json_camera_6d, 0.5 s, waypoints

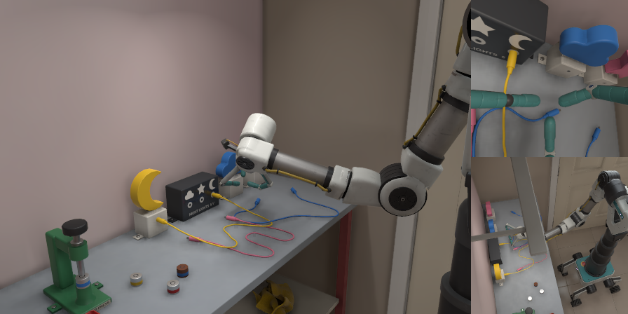R 21 87 1255, -13 52 85, 84 -40 37, 27, tips 0 -20 168, 17 10 167, -17 10 167. Base. Camera 520, -2 -96 -29
{"arm": {"position": [0.021, 0.087, 1.255], "rotation": [-0.530, -0.758, 0.382, 0.839, -0.400, 0.369], "gripper": 0.027, "thumb": [0.000, -0.020, 0.168], "index": [0.017, 0.010, 0.167], "middle": [-0.017, 0.010, 0.167]}, "base": [0.000, 0.000, 0.000]}

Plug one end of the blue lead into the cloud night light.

{"arm": {"position": [0.061, 0.146, 1.273], "rotation": [-0.147, -0.675, 0.723, 0.961, -0.271, -0.058], "gripper": 0.027, "thumb": [0.000, -0.020, 0.167], "index": [0.017, 0.010, 0.167], "middle": [-0.017, 0.010, 0.167]}, "base": [0.000, 0.000, 0.000]}
